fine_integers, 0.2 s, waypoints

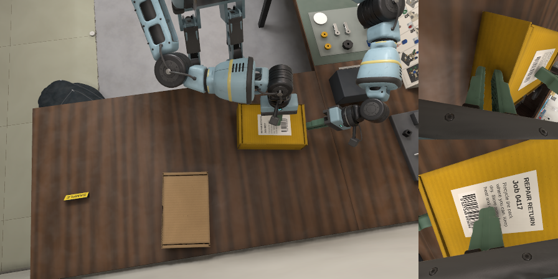R 522 83 87, 28 12 -95, -25 -95 -19, 0. L 556 200 54, -16 -70 -70, -17 -68 72, 11. Base. Camera 771 -229 1008, -25 7 -96, 24 97 1
52171,8304,8711,-29331,4066,-3932,0,55598,19960,5382,23293,-2868,-1065,1095,0,0,0

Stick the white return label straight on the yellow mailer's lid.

52478,9952,8006,-29103,4031,-3922,0,55481,19314,5248,23203,-2958,-1127,1203,3,-8,0
